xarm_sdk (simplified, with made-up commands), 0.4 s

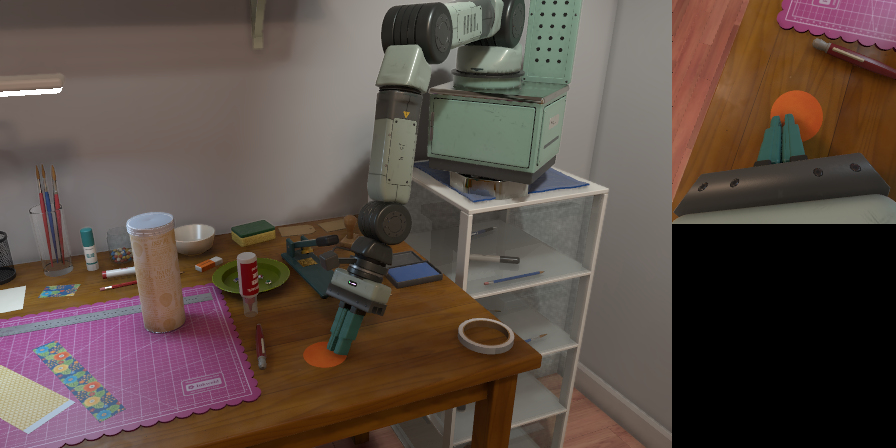R 622 -21 18, 52 -8 -85, -14 -99 0, 6. Camera 1295 439 573, -76 -53 -38, -56 83 -1
arm.set_servo_cartesian([622.4, -21.3, 18.3, 179.8, -31.5, -8.2])
arm.set_gripper_position(54)

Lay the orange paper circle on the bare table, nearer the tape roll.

arm.set_servo_cartesian([578.4, -18.1, 14.1, 180.2, -26.2, -8.4])
arm.set_gripper_position(72)
